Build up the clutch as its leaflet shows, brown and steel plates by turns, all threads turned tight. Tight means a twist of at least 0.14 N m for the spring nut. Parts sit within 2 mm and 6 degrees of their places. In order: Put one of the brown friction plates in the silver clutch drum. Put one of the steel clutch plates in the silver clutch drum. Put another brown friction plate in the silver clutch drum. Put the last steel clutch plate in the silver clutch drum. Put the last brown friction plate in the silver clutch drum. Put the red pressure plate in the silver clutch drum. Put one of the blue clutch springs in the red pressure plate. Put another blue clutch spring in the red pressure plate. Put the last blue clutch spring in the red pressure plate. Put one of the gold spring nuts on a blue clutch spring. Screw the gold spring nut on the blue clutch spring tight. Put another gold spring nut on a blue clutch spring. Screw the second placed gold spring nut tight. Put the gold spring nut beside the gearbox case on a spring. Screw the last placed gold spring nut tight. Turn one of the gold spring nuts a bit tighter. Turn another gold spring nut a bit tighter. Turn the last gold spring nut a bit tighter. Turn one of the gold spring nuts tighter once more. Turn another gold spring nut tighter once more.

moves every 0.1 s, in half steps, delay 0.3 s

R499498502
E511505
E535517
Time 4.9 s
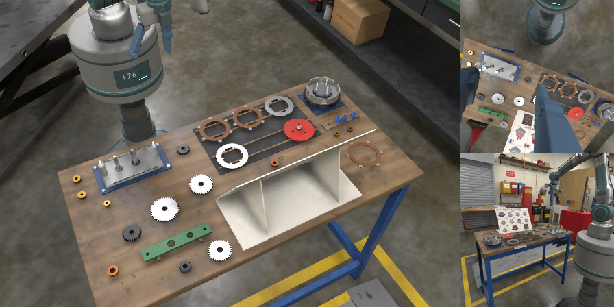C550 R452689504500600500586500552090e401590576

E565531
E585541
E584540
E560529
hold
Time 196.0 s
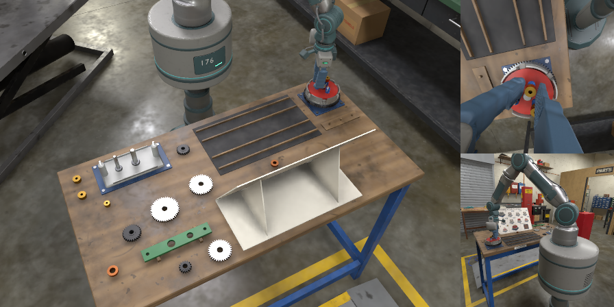C550 R579755544501600500492500600024e524620578

R493498490500386500500
R496498490499400501476
R497498495498442501500
hold
hold
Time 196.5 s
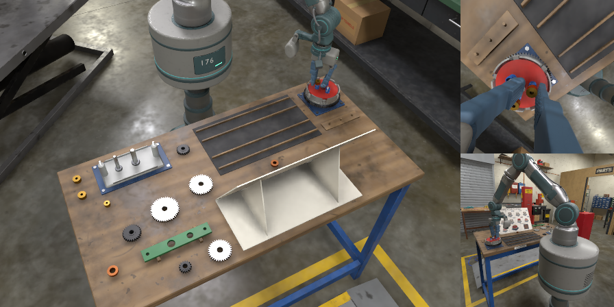C550 R577755542501600501409500541024e523619577

R500496500499516498500
R503496503499558498500
R504496505499598498500
R505496506499614498500
R506496505502616499500
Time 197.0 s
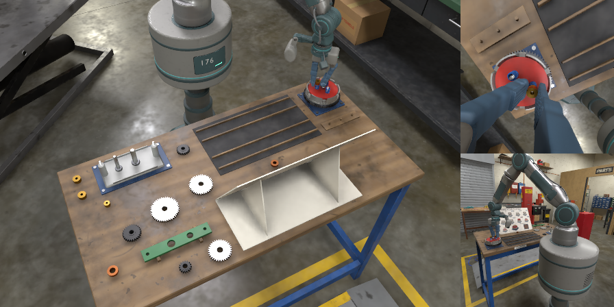C550 R577755542500600500406500535018e523619576

R507496504501616498500
R508496502501616498500
R508496500501616498500
R508496498500616498500
R508496497500616498500
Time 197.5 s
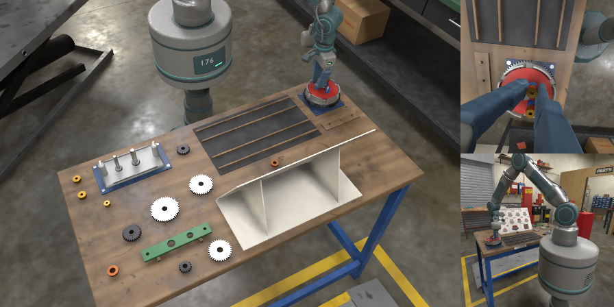C550 R579755543500600500484500599018e524620577

R507496495499614498500
R504496495499614498500
R503496494500616497500
R501496494501616498500
R500496494500614500500
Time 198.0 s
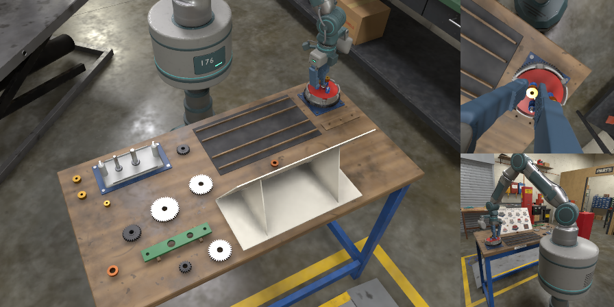C550 R581755542500600500580500560018e525621577

R499498494500614500500
R497498494500616500500
R496498495500616500500
R495498496500616500500
R494498497499616499500
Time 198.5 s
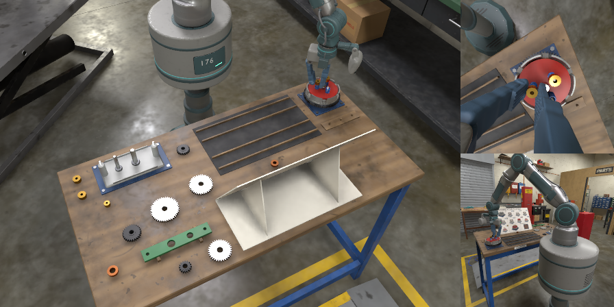C550 R581755540500600501590500457018e525622576

R494498498500616500500
R493498502500614500500
R494496501500600500500
R496496502500558500500
hold
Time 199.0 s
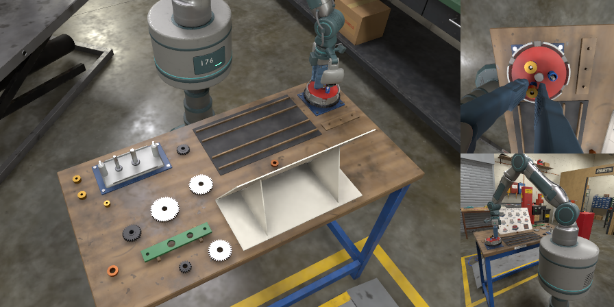C550 R579755539501600500504500400018e524621575

hold
R498498501
hold
hold
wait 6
R498498501500500500510
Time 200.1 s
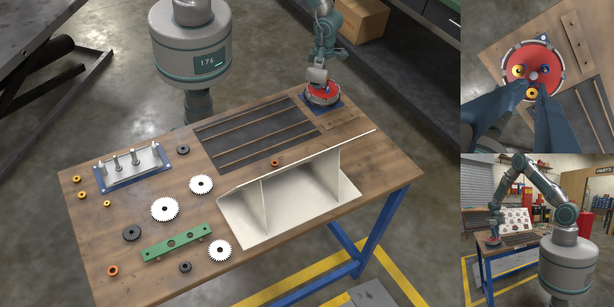C550 R578755539500600500468500405018e524621575

R498498501500500500506
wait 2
R498496501500484500500
R503496497500440500500
R509496495499400498500
R510496499500386498500
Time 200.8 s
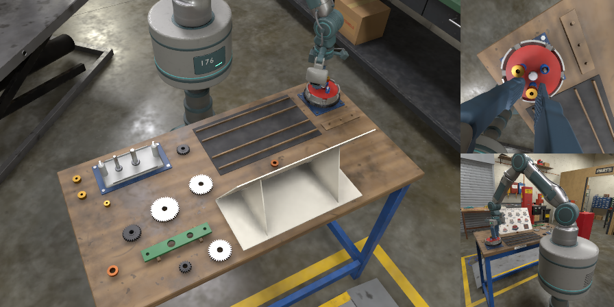C550 R578755539500600500470500405024e524621575

R508496503500386500500
R506496506498386499500
R506498510498384499500
R503498511500384500500
R501496512500386500500
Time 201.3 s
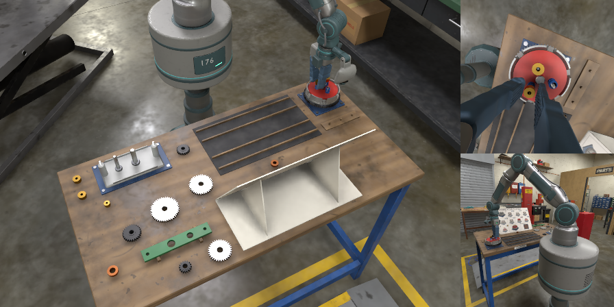C550 R581755538500600500559500419024e525622575

R498496512500386500500
R496498513500386500500
R495498512500386500500
R493496511500386500500
R488496510500386500500
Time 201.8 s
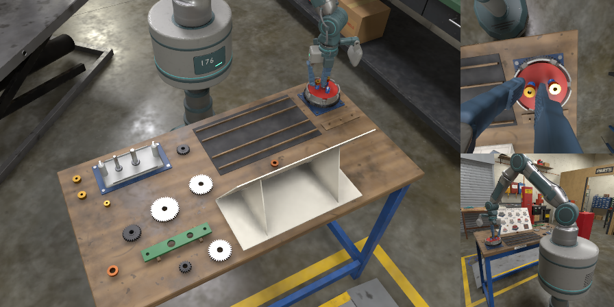C550 R582755541500600500599500515024e525621576

R488498508500386500500
R486498505500384500500
R486498502500384500500
R486498501500386500500
R486496498500386500500
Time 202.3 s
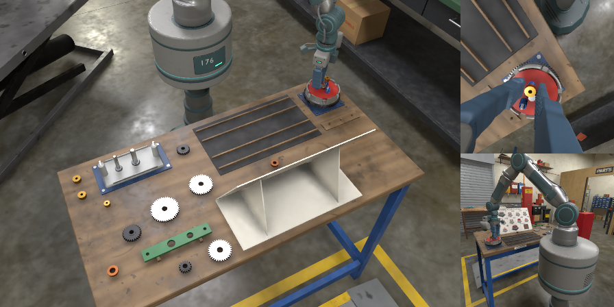C550 R581755544500600500533500595024e525620578

R487496495498386500500
R488496492498386499500
R493498490499386502500
R497498490498402501476
R500498496500448500500
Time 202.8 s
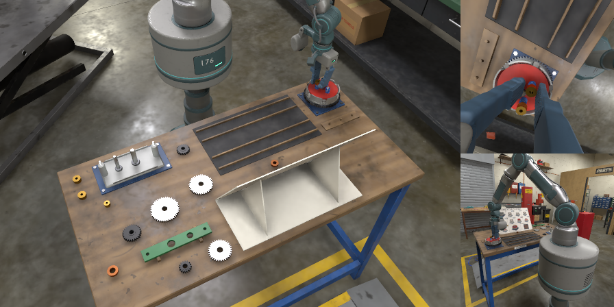C550 R577755543501600500432501573024e523619577

R499498498499486498500
hold
R500496500498520501500
R503496503500564500500
R504496505499602498500
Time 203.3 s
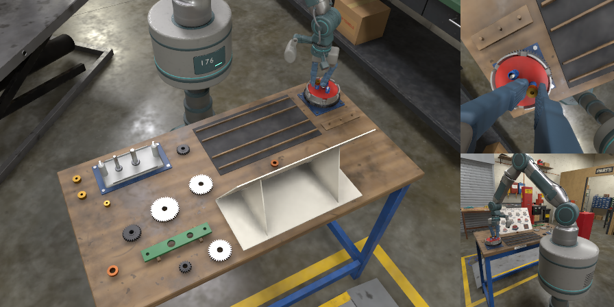C550 R577755542501600500403500525018e523619576

R507496505499616498500
R508496504500618497500
R507496503500618497500
R508496502501618498500
R508496500500618498500
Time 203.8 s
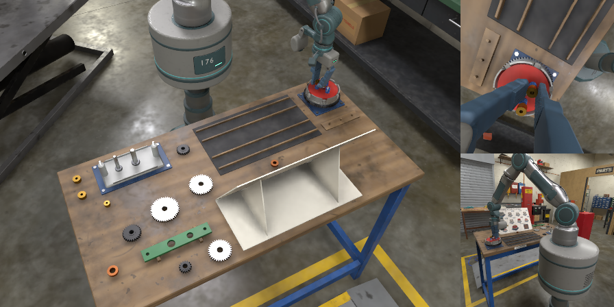C550 R578755543500600500446500584018e524619577

R508496498500618498500
R507496496500618498500
R505496496499616498500
R501496494500616497500
R498496493500616497500
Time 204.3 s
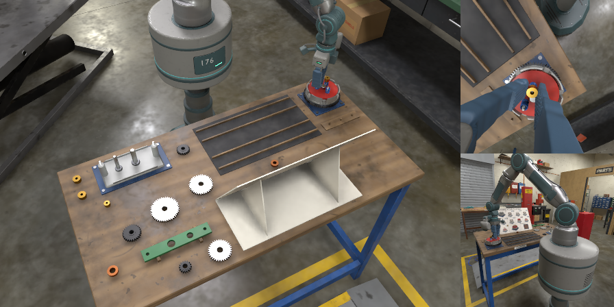C550 R580755543500600500552500585018e525620577

R496496494500618500500
R495496495500618500500
R494496494500616500500
R493496493500616500500
R491496495500618500500
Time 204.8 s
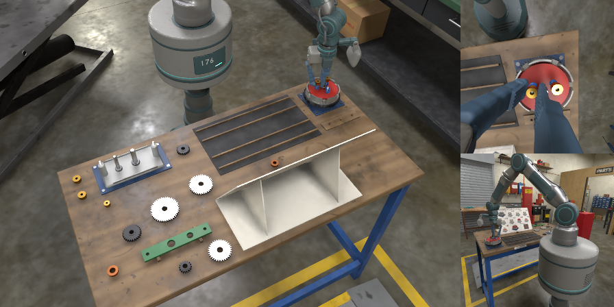C550 R581755541500600500600500492019e525621576

R490496497500618500500
R487496499500618500500
R487496502502600501500
R491498504501558502500
R495498506502524502500
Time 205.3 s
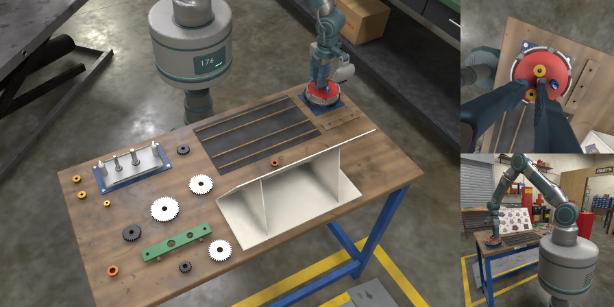C550 R581755539501600500538499407018e524621575

R496498506500510500500
R496498506500508500500
R496498506502508500500
R496498506502506500500
hold
